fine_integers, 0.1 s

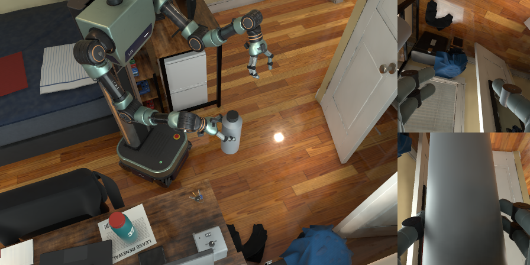R 646 -131 213, 63 51 -58, -63 78 0, 81, tips 0 -50 145, 12 48 147, -12 48 147. L 692 139 358, 41 -22 -89, 47 88 -1, 71, tips 0 44 145, 12 -43 146, -12 -43 147. Camera 910 -867 1352, -28 48 -83, 90 44 -5
64645,-13054,21304,-7341,20890,3830,8118,0,-5012,14544,1151,4810,14672,-1152,4821,14684,69169,13914,35816,6421,25930,-1698,7066,0,4447,14530,1152,-4312,14645,-1152,-4346,14679

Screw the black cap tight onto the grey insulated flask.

63052,-19113,21508,-4308,21464,2299,6661,0,-2275,14226,1151,2571,14480,-1152,2699,14482,69101,18671,37247,4777,23879,-197,7114,0,4469,14529,1152,-4400,14648,-1152,-4326,14681
